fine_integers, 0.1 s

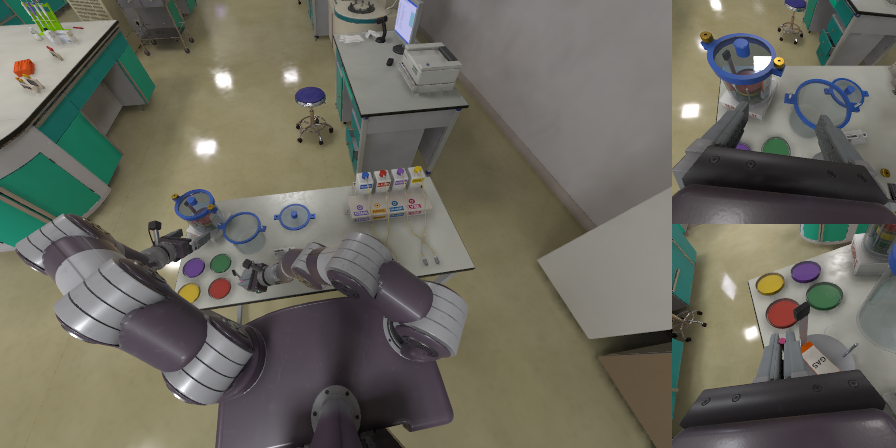R 348 294 102, 17 80 -57, 98 -21 0, 9. L 500 433 240, 77 -21 -60, -27 -96 -1, 94. Base. Camera 11 -7 972, 52 -9 -85, -16 -99 0
34755,29413,10153,-18392,-14861,-9514,855,50008,43275,23955,26900,-3742,13461,9400,0,0,0

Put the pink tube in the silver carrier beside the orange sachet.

34745,29438,9538,-18400,-14865,-9514,873,50006,43278,23963,26896,-3740,13459,9400,-2,-8,-1
